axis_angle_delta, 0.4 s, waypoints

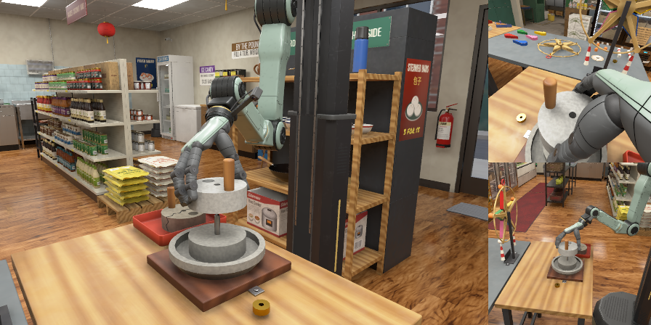R 444 386 172, -13 47 -88, 97 26 0, 114, tips 19 -2 150, 27 131 145, 5 133 146, -16 126 145. Camera 712 1005 371, -45 -87 -21, -89 46 0

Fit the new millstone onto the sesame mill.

position: 0.0 0.0 -1.2; rotation: -0.44 -0.90 -0.01 0.5; gripper: 9.9; thumb: 0.3 5.6 -0.4; index: 0.0 -3.4 0.6; middle: 0.2 -2.2 0.2; ring: 0.1 -1.0 0.1
